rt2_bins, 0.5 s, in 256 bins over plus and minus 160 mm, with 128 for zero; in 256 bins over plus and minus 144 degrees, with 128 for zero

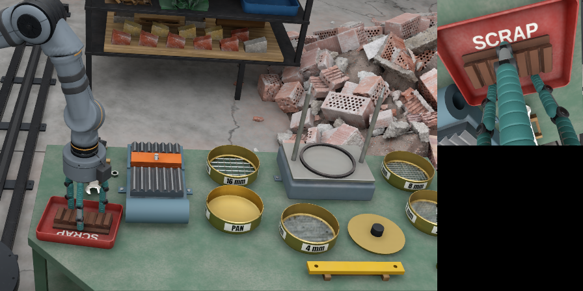R 452 -254 769, -1 0 -100, -93 -36 1, 74. Camera 544 -1446 1842, 15 81 -57, 99 -10 12

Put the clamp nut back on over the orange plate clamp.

0 130 133 156 128 128 129 107
